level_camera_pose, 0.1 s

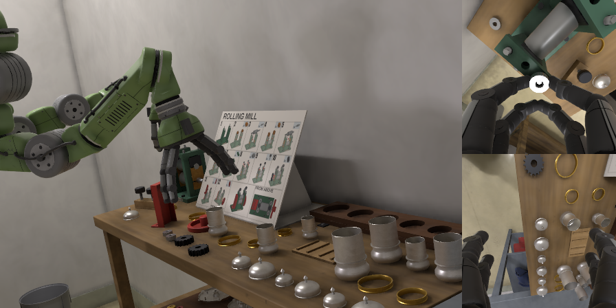R -108 246 1204, 20 98 -6, 85 -14 51, 126, tips 18 -74 147, 18 74 147, -18 74 147, -18 -74 147. L -266 258 1927, -10 99 2, -25 -1 -97, 16, tips 19 16 145, 18 -16 145, -18 -6 145, -18 3 146. Base. Camera 430, -3 16 99, 98 17 0
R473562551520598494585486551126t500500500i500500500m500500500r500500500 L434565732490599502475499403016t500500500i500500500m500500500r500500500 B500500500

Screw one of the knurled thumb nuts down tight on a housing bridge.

R473562551520598495585486551126 L435564734493599507431500428001t500468481i500544469m500542465r500456462
